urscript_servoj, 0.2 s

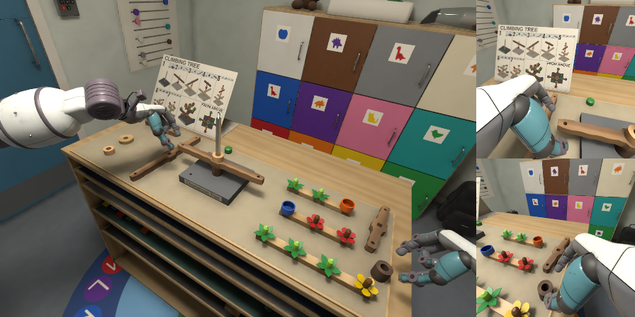R joints 102 84 -63 97 -69 52 -167, 731 -485 84, -3 53 -85, 100 4 -1, 31, tips 22 23 153, 22 93 155, 8 54 93. L joints 104 62 -57 114 57 -68 86, 812 245 123, 22 -49 -84, -91 -41 0, 40, tips 21 -16 153, 22 -100 155, 9 -54 92. Torso joints 270. Base. Camera 277 -255 572, 73 34 -59, 46 -88 7
servoj([1.7846, 1.4607, -1.0920, 1.6878, -1.1989, 0.9068, -2.9062]) # right
rq_move(190) # right
set_thumb([0.022, 0.023, 0.153]) # right
set_index([0.022, 0.093, 0.155]) # right
set_middle([0.008, 0.054, 0.093]) # right
servoj([1.8238, 1.0742, -0.9969, 1.9892, 0.9870, -1.1897, 1.4997]) # left
rq_move(168) # left
set_thumb([0.021, -0.016, 0.153]) # left
set_index([0.022, -0.100, 0.155]) # left
set_middle([0.009, -0.054, 0.092]) # left
set_torso([0.270])
set_base([0.000, 0.000, 0.0000])

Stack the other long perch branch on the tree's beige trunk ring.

servoj([1.7821, 1.4597, -1.0939, 1.6866, -1.1994, 0.9050, -2.9078]) # right
rq_move(189) # right
set_index([0.022, 0.093, 0.154]) # right
set_middle([0.008, 0.054, 0.094]) # right
servoj([1.7775, 1.1283, -1.0142, 2.0147, 0.8860, -1.2075, 1.6355]) # left
set_torso([0.271])
set_base([0.000, 0.000, 0.0002])
